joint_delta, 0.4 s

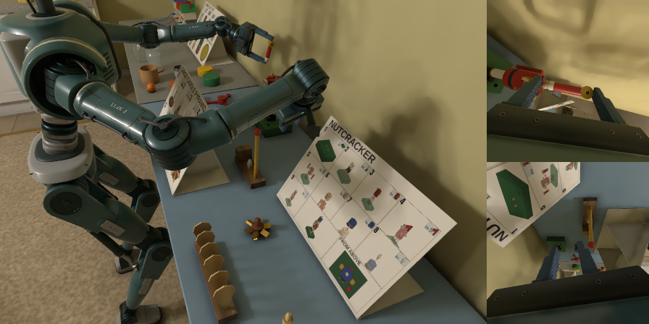R joints 74 60 -56 70 -75 91 93, 542 -375 1036, 17 52 -84, -97 -5 -22, 33. L joints 68 31 -58 64 -68 36 34, 705 96 1062, 57 -77 -27, 7 -28 96, 90. Torso joints 397. Base. Camera 147 -990 1474, 31 72 -62, 92 -39 0

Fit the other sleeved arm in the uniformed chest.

R500500500499500500499501 L500500500500500500500487 B515535478
